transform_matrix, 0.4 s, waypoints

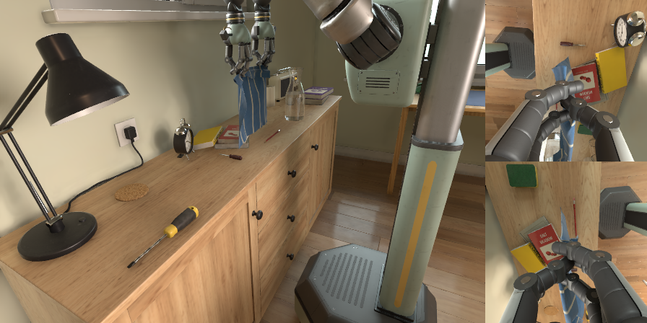R 501 -102 537, 0 1 -100, -100 1 0, 0, tips 0 2 140, 23 -9 140, 0 11 148, -23 -11 141. L 497 96 532, -1 1 -100, 100 0 -1, 0, tips 0 2 143, 23 13 140, 0 -14 148, -23 5 142. Base. Camera -34 970 667, 47 -77 -43, -86 -50 -6
right matrix: -0.009 -1.000 0.005 0.501 -1.000 0.009 0.009 -0.102 -0.009 -0.005 -1.000 0.537; gripper: 0.000; thumb: 0.000 0.002 0.140; index: 0.023 -0.009 0.140; middle: 0.000 0.011 0.148; ring: -0.023 -0.011 0.141
left matrix: -0.004 1.000 -0.008 0.497 1.000 0.004 0.010 0.096 0.010 -0.008 -1.000 0.532; gripper: 0.000; thumb: 0.000 0.002 0.143; index: 0.023 0.013 0.140; middle: 0.000 -0.014 0.148; ring: -0.023 0.005 0.142
base: 0.000 0.000 0.000

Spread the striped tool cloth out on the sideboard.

right matrix: -0.010 -1.000 0.005 0.501 -1.000 0.010 0.009 -0.102 -0.009 -0.005 -1.000 0.537; thumb: 0.000 0.015 0.131; middle: 0.000 -0.008 0.140; ring: -0.023 -0.012 0.140
left matrix: -0.005 1.000 -0.008 0.497 1.000 0.005 0.011 0.097 0.011 -0.008 -1.000 0.532; thumb: 0.000 -0.017 0.130; middle: 0.000 0.007 0.140; ring: -0.023 0.008 0.140
